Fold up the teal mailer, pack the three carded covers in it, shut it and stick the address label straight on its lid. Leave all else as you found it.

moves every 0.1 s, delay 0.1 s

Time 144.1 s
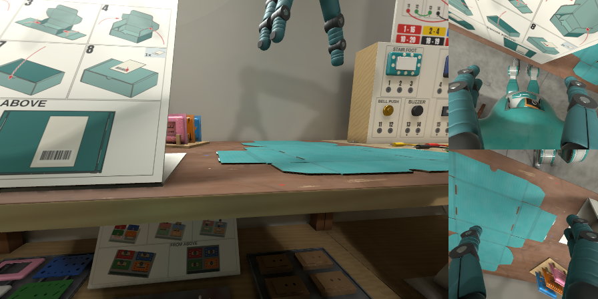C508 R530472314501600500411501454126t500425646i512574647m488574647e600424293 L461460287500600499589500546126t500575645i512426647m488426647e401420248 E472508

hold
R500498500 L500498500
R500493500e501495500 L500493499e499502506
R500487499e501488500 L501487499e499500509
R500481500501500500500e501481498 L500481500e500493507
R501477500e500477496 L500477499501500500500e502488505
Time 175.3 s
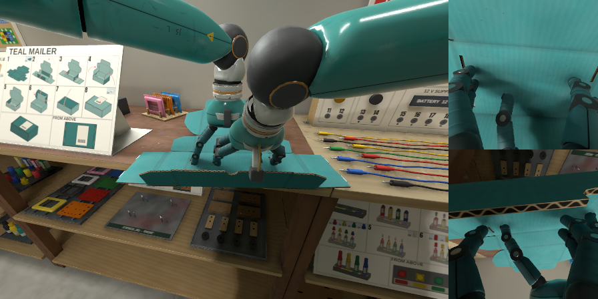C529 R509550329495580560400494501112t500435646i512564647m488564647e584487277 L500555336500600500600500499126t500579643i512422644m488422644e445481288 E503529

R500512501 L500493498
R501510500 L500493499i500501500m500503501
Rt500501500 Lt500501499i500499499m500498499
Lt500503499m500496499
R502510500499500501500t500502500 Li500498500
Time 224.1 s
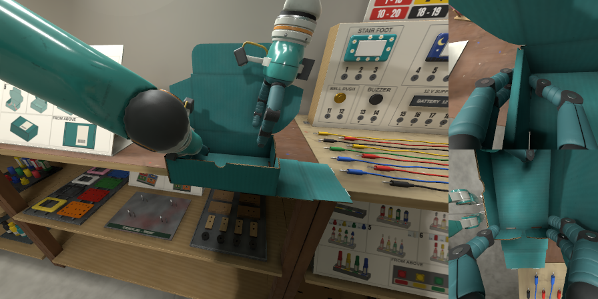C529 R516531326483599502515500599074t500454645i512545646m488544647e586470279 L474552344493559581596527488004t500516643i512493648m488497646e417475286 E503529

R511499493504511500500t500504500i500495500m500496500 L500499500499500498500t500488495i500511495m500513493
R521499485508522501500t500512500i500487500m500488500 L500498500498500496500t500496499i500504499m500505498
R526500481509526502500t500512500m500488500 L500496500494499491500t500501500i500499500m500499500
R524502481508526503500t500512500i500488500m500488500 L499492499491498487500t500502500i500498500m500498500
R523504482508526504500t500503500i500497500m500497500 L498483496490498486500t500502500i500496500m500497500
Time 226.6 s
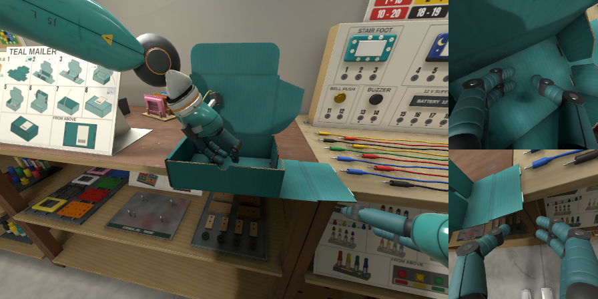C529 R554555294493561579594531484040t500471646i512528647m488528647e620525205 L500552332548586520575472441023t500521645i512480647m488483645e414471286 E503529

Lm500496503
Lm500495503
hold
R501499501 Lm500494503
Lm500493504
hold
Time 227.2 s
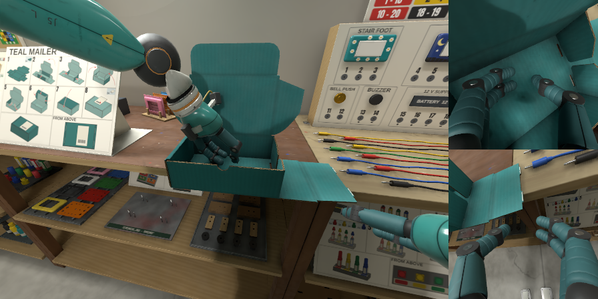C529 R554556294493561579594531484040t500471646i512528647m488528647e620525205 L500552332547586520575472441023t500521645i512480647m488483645e414471286 E503529

R500499501 Lm500492504
L501506498
R500500501 Lm500491504
R503514503503499500500e492510485 Lm500490504
R506533506506498499500e480524465
R508535513505499499500e474527469 Lm500489504
R507522522e475522489
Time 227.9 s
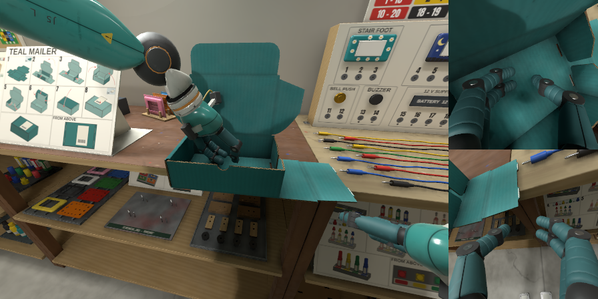C529 R555562296493558581594531486040t500471646i512528647m488528647e616530198 L500551332547586520576472441023t500521645i512480647m488483646e414470286 E503529

R504505521e482516500 Lm500488504
R501494512e487511500
R502487505500500501500e492507496
R504483503501500503500e494504493 L501507498499501500500m500487504
R504480502500500506500e495504493 L500507499m500487503
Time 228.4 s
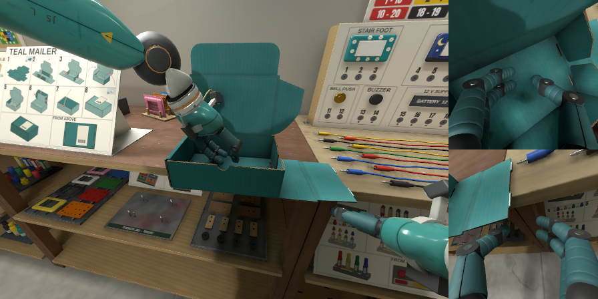C529 R557564304492556583594532487040t500471646i512528647m488528647e607538195 L500551332547586520575472441023t500521645i512480647m488482646e414470286 E503529

R502474502500500508500e494504495
R498469503500499511500e497502501 Lm500487503
R493467505500499513500
R487469506500499514500e494505510 Lm500487504
R482471507500499514500t500499500e484511512
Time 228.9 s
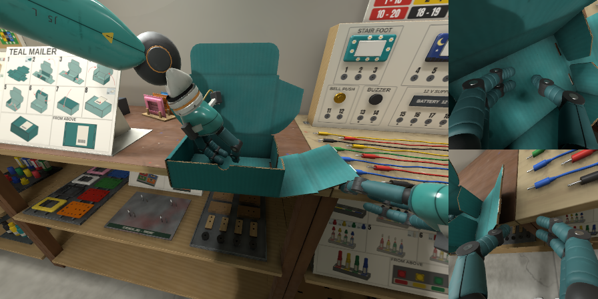C529 R557550304482554582588547488039t500471646i512528647m488528647e606539195 L500551332548586519575472440023t500521645i512480647m488481646e414471286 E503529

R477474509500499514500e483511516 Lm500486504
R474477514500499515500e485509522
R472482521500499513500e483508528
R471488526500499511500e470513531 Lm500487503
R471491530499499508500t500498500e466512534
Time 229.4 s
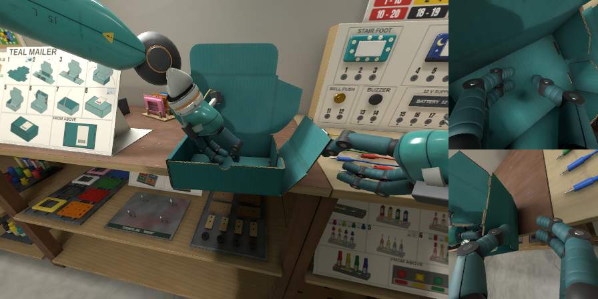C529 R544536310467547582573567490039t500471645i512528647m488528647e597544205 L500551332548586520575472440024t500521645i512480647m488480647e414471286 E503529

R474495532498499504500e473506536
R475495533499498501500
R475499531498498499500
R480502526498499496500
R487507521497499493500
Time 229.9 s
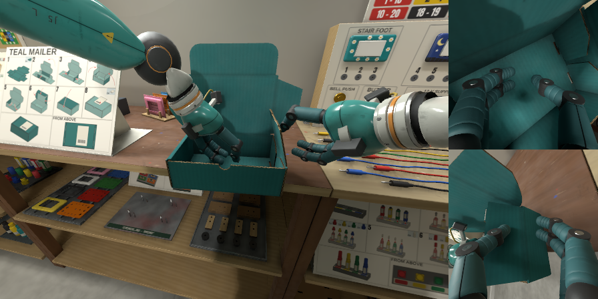C529 R530533327461547579569572491040t500471645i512528647m488528647e583546224 L500551332548586520575472440024t500521645i512480647m488480646e414471286 E503529

R493510515497498491500
R496511509496498489500
R497512505496499488500
R497513503496499488500e501494513
R498512502497499488500
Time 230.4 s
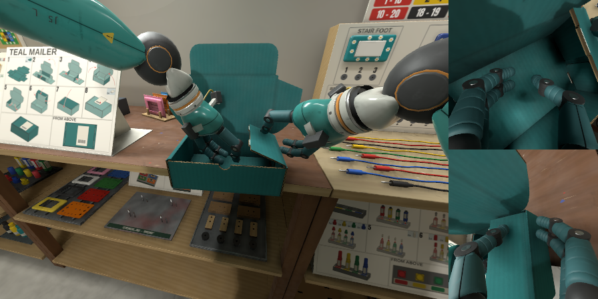C529 R526537333468557576580559490042t500469645i512528647m488528647e580543235 L500551332548586520575472440024t500521645i512480647m488480646e414471286 E503529

R498510503497499488500t500502500
R497509503497500488500t500503500
R496509503496500487500t500503500
R496509502496499487500
R497510501497499488500t500502501
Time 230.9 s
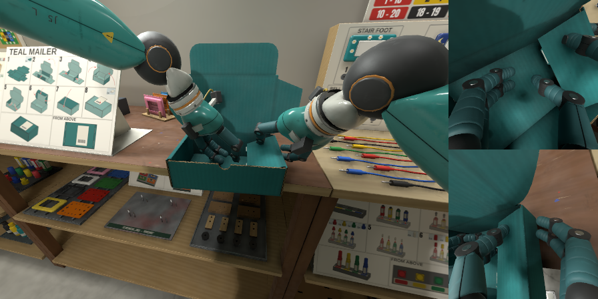C529 R524542334481567572591539488041t500470645i512528647m488528647e579540241 L500551332548586520575472440024t500521645i512480647m488480647e414471286 E503529

R499509501497500488500
R501507502496500488500t500502500
R501504502497499492500e500493511
hold
R502502501499500499500t500502500
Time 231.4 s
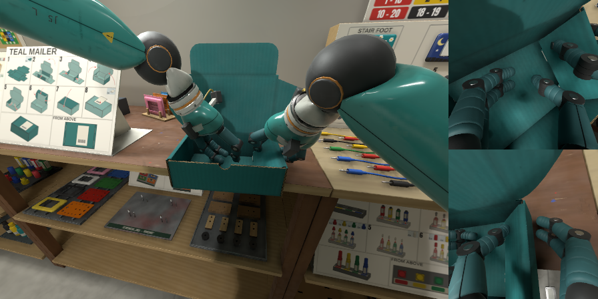C529 R524545334494572569597520487040t500471646i512528647m488528647e577536247 L500551332548586520575472440024t500521645i512480647m488480646e414471286 E503529

hold
hold
Rt500502499
Ri500498500m500498500
R502503501500500498500i500495500m500494500
R503504502499500495500t500501500
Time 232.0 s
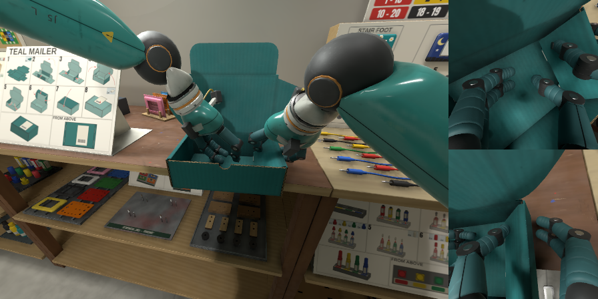C529 R524545334494573568597519487039t500471645i512528647m488527647e577536248 L500551332548586520575472440024t500521645i512480647m488480646e414471286 E503529

R504505502499499493500t500500501i500495500m500494500 Lm500488504
R504505502499499493500t500500501i500495500m500494500
R505506502499499493500t500501500i500495500m500494500
R505505502499499493500i500495500m500494500
R504505502499500494500i500495500m500494500
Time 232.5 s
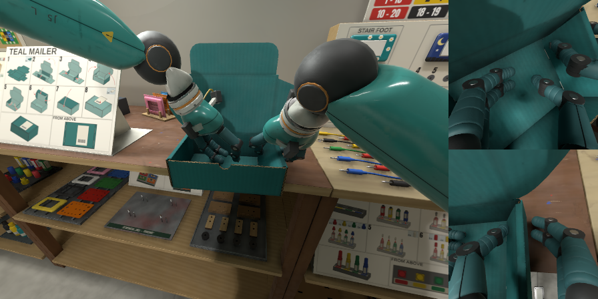C529 R526547335502574568599508489033t500470646i512520647m488518647e577535249 L500551332548586520575472440024t500521645i512480647m488480647e414471286 E503529

R503504502499500495500i500495500m500494500 Lm500487503
R503504502499499496500t500501500i500495500m500494500
R504505502499499496500i500495500m500494500
R504504501499500498500t500501500i500495500m500494500
R503503501499501500500i500495500m500494500
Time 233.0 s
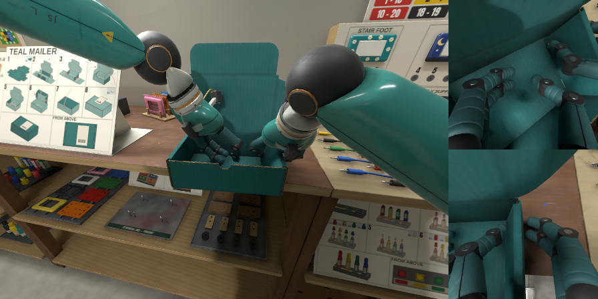C529 R527548335507574567600500490027t500467646i512513647m488510647e577533251 L500551332548586520575472440024t500521645i512480647m488480647e414471286 E503529

R503503501500501501500t500502499i500495500
R503503501500500502500t500502499i500495500
R503502501500500502500t500504499i500499499m500497499
R502502501500501502500t500516497i500492496m500489495
R502501501500501502500t500527492i500485492m500482490
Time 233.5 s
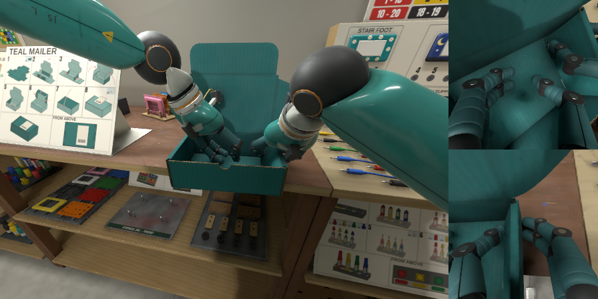C529 R528548335505574567600502490024t500465646i512507647m488505647e577534250 L500551332548586520575472440024t500521645i512480647m488480647e414471286 E503529

R502501501500500503500t500532488i500482490m500479487
R502500501t500530489i500484491m500479487 Lm500487503
Rm500478488
Rt500526491i500485492m500479488
Ri500485492m500478488
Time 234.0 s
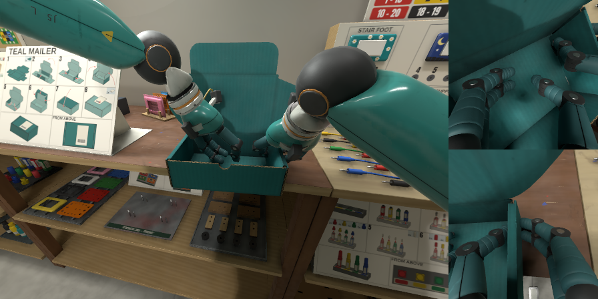C529 R528549336503574567599505490004t500478643i512500643m488500645e578534249 L500551332548586519575472440024t500521645i512480647m488480646e414470286 E503529

Rt500520493
hold
Ri500486493 Lm500487503
R498499500502500494500t500518493i500487493m500480488
R498500500506499486500t500517493i500487493e498495505
R497502499508498481500t500516494m500482489
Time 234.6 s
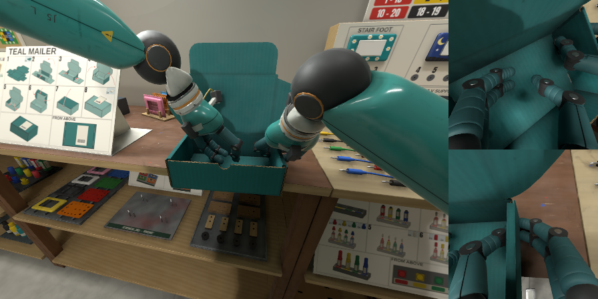C529 R528549336508572569599499490003t500478644i512499644m488499645e577534249 L500551332548586519575472440024t500521645i512480647m488480647e414470286 E503529

R497504499508498479500m500483490
R498506499507498481500t500513495i500487493m500486492
R499508499506497483500t500515495i500485491m500485492e500499503
R500509499506497488500i500483490m500486492e504500501
R501511499505497494500i500482489
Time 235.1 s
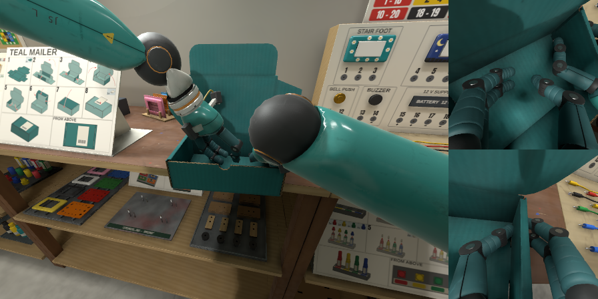C529 R527549336526555579594468491004t500478644i512503646m488497645e576533252 L500551332548586520575472440024t500521645i512480647m488479647e414471286 E503529

R501512499504498497500t500516494i500485492 Lm500488503
hold
Lm500488503
R502512500504499498500
hold
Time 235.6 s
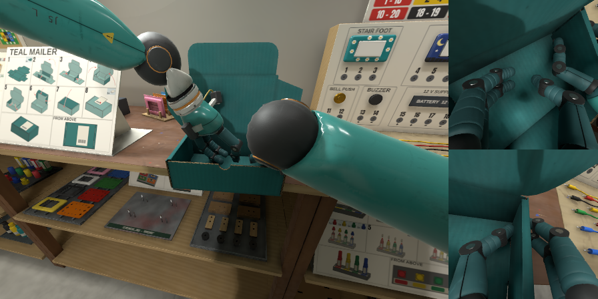C529 R527549336526554580594467492004t500478644i512503646m488497645e577532253 L500551332548586520575472440024t500521645i512480647m488480646e414471286 E503529

hold
R502507500500501504500t500514495i500486493m500488494 L499501498t500502500i500498500m500486503
R502503500495503511500t500507498i500494497m500495497 L498493498
R502500499494504515500t500499500i500501500m500500499 L495479497m500487503
R502496498494503517500t500498500i500503501m500501500 L493466495m500492502
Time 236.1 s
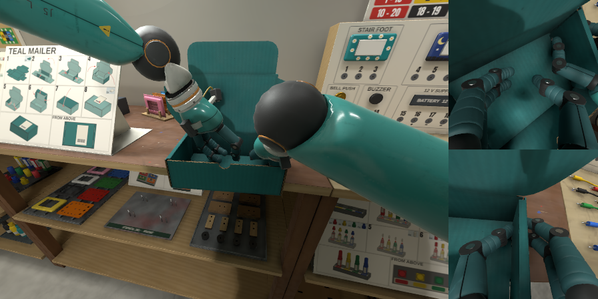C529 R527548335522563575597477491005t500478644i512503646m488498645e576532252 L500549331547586519575472440031t500523645i512478647m488470649e413469286 E503529

R500485494495502516500t500497500i500504501m500502500e505499497 L490459490m500507499
R498474491496501514500t500497500i500505501m500503500e503496501 L488462483500500500500m500511497
R495463489496501512500t500492501i500513500m500514500e498493507 L484473475504505504500m500510497
R494457486495499509500t500491501i500515500m500522500e495490512 L479485467508509509500
R492468475492489500500t500494501m500518501e501490511 L478495464509511511500
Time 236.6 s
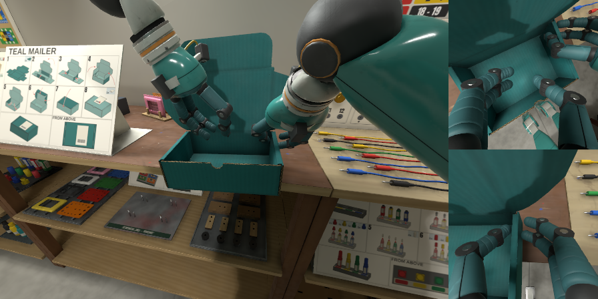C529 R526535331505573568599502490022t500471645i512512647m488507645e577532253 L493530322545587521573478435029t500523645i512478647m488477647e404456281 E503529

R490483464489478492500t500500501i500507500e507490508 L479500464509512511500m500501500
R490493459488472489500t500504501e512490505 L479505464509512511500
R490498458489470489500t500506500e520484507 L478508465508512511500
R490503457489469490500t500507500e530476509 L478514464508512512500
R491508458490469491500t500507500e533471509 L480520467507511512500
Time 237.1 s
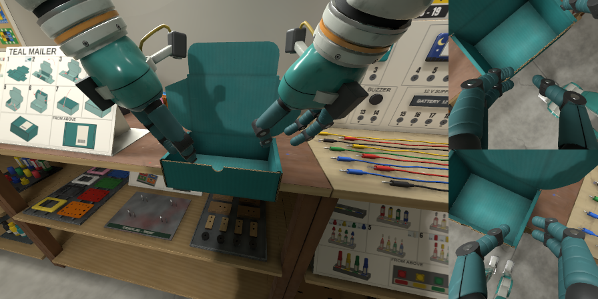C529 R521528310491584554593488534033t500471646i512521647m488521646e582525258 L480532303532590529559505419028t500523645i512478647m488478647e396448274 E503529

R490512458491468493500e533469507 L488531481504507508500
R491519460491470494500e530472503 L496540497
R495531477494482497500e520490494 L500535506
R499540495497493499500e512508486 L500524508
R501537504e506513486 L501513505
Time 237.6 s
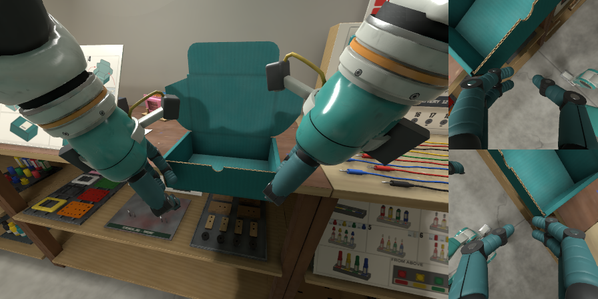C529 R517539292481591536567485572027t500477646i512522647m488521646e597513259 L476547298526591531551514415028t500523645i512478647m488478647e396456276 E503529

R502525507 L501504501
R501513505
hold
hold
hold
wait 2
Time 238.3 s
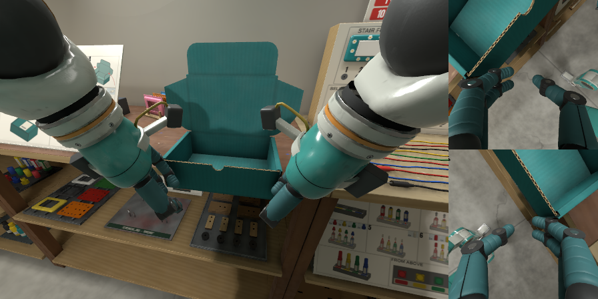C529 R517548295481591536567486573027t500477646i512521647m488521646e598516255 L476549299526591531551514415028t500523645i512478647m488478647e397458277 E503529

R500501500
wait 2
R500501500
hold
R499501500 L499501501500501500500
R493501503500503500500 L494500508500503500500
R489501507500506500500 L489500515500505500500
R493501511 L492500518500505500500
R499501516 L498501519
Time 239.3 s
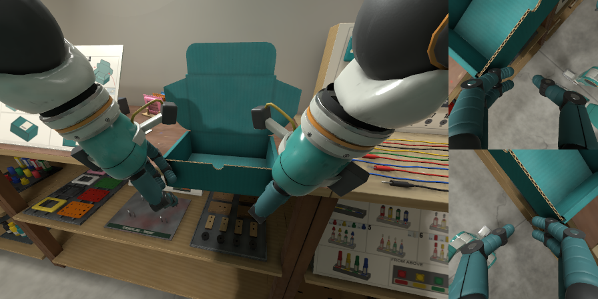C529 R514548297483592536571486569027t500477646i512521647m488521646e595518257 L473549303528591530547514413028t500523645i512478647m488478647e395457276 E503529

R504500523 L504500524
R506500529500501500500 L506500530
R506500532 L505500532
R505500533 L505500533
R506500532e498491508 L505500533
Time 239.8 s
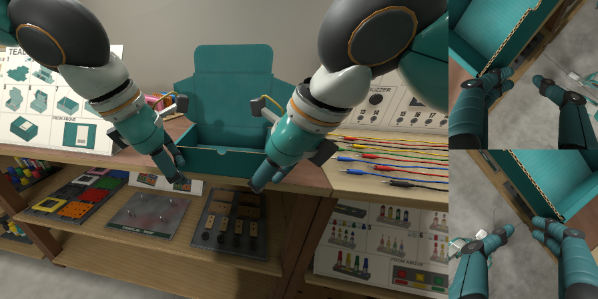C529 R516548311484592536571486568027t500477646i512521647m488521646e593515260 L475549317528591529546514412028t500523645i512478647m488478647e399456278 E503529

R506500532e497490509 L505500533
R506501532e496492508 L505500533
R505500532e494493508 L505500532500501500500
R506500532e493493508 L505500533
R506500532500501501500e492492509 L505500533
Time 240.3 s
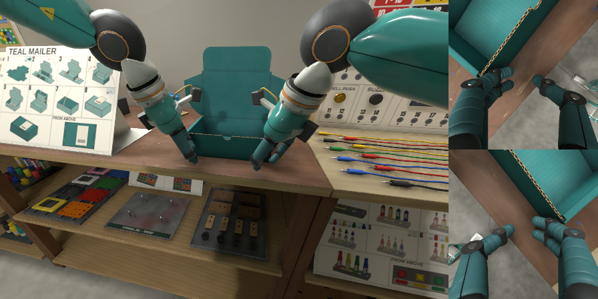C529 R519548329484592536571486569027t500477646i512521647m488521646e590510265 L478549335528592528545514412028t500523645i512478647m488478647e407458282 E503529

R506501531 L505501532
R506500532 L505501532
R506500532 L505500533
R505500531 L504500532
R504500525501501500500 L504500525
